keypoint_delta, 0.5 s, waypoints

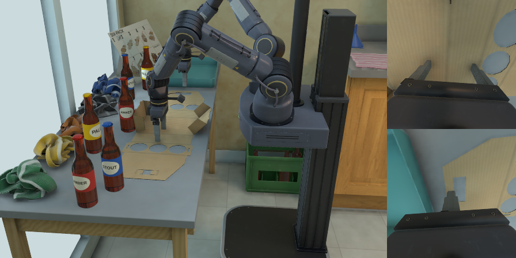R -52 674 1941, 0 100 -1, -14 -1 -99, 0. L -140 705 1452, 0 100 0, -14 0 -99, 100. Base. Camera 719, -1 43 90, 100 1 0

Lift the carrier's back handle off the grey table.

R499532535501501505499501496 L500507499499501501499501501 B500500501
